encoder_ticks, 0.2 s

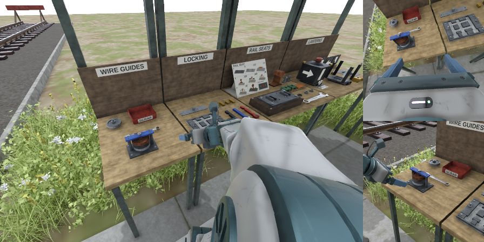R joints 33 -20 -10 144 65 31 96, 383 -161 1085, 77 -2 -64, -13 -98 -13, 110. Torso joints 478. Base. Camera 0 109 1504, 70 -38 -60, -48 -88 0
2425,1824,1932,3691,2787,2401,3143,110,478,0,0,2048

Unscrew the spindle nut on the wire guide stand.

2423,1830,1935,3689,2791,2397,3143,110,478,11,0,2048
